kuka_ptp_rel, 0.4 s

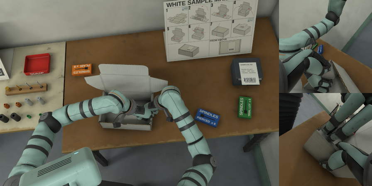R joints 51 34 -24 91 109 -109 -13, 516 -121 19, 1 -7 -100, -1 100 -7, 5, tips 13 32 103, 17 49 104, 4 50 104. L joints 75 23 -52 95 93 -78 14, 462 -111 91, 1 -7 -100, -10 99 -8, 0, tips 12 -37 103, 18 -44 105, 3 -42 104. Torso joints 185. Base. Camera 80 -235 1189, 41 14 -90, 14 -99 -9

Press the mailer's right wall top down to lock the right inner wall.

R: PTP_REL {A1 -0.10, A2 0.03, A3 0.00, A4 0.17, A5 -0.04, A6 0.03, A7 0.05}
R: GRIP(0.0)
L: PTP_REL {A1 2.06, A2 -0.69, A3 0.80, A4 -2.28, A5 5.01, A6 -1.64, A7 -4.40}
